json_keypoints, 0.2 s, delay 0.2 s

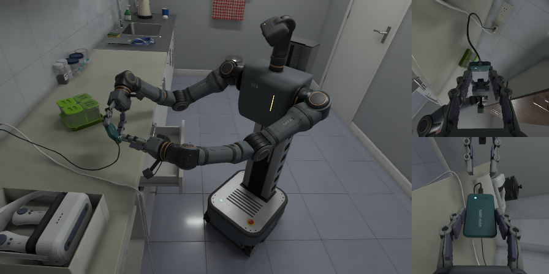R 681 -287 1002, 69 61 -40, 52 -2 85, 61. L 688 -170 1003, 24 -96 -17, 52 -2 86, 40. Camera 1022 440 1537, -61 -51 -60, -67 74 6
{"right": {"points": [599.1, -360.1, 1050.4, 660.4, -286.6, 967.5, 702.5, -288.4, 1036.7]}, "left": {"points": [658.7, -55.1, 1023.0, 703.1, -170.4, 1028.6, 672.0, -169.2, 977.0]}}

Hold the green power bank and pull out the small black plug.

{"right": {"points": [598.8, -360.3, 1050.5, 662.7, -286.8, 971.8, 699.9, -288.4, 1033.0]}, "left": {"points": [665.1, -68.8, 1018.4, 709.6, -184.2, 1022.9, 678.4, -182.4, 971.3]}}
